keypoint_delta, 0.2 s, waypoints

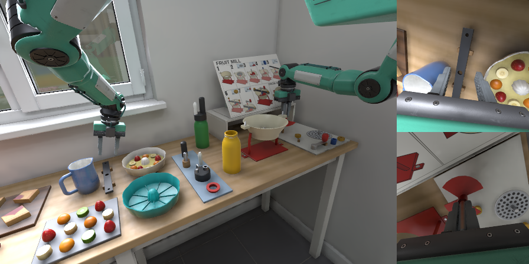R 416 325 918, 0 100 0, 98 0 17, 11. L -396 338 673, -27 95 -14, 85 30 44, 46. Base. Camera 440, -3 39 92, 100 8 0

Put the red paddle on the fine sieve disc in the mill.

R507452485512499500490499496 L500500500 B500500500
